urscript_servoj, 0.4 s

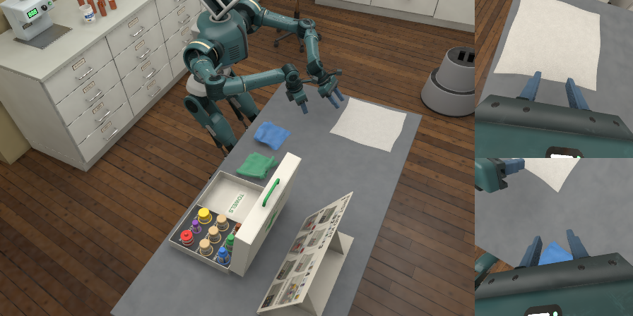R joints 108 45 -103 93 -78 71 2, 538 -186 172, 22 22 -95, 69 -72 -1, 49. L joints 81 13 -90 76 -136 69 70, 642 19 77, 66 -2 -75, -3 -100 0, 49. Torso joints 328. Base. Camera 1024 -1455 1343, -38 56 -74, 87 49 -8
servoj([1.8862, 0.7910, -1.8035, 1.6272, -1.3533, 1.2360, 0.0431]) # right
rq_move(142) # right
servoj([1.4160, 0.2344, -1.5667, 1.3342, -2.3814, 1.1984, 1.2272]) # left
rq_move(142) # left
set_torso([0.328])
set_base([0.000, 0.000, 0.0000])

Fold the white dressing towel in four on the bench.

servoj([1.4079, 0.2127, -1.5719, 1.3012, -2.4088, 1.1978, 1.2561]) # left
set_base([0.000, 0.000, -0.0001])
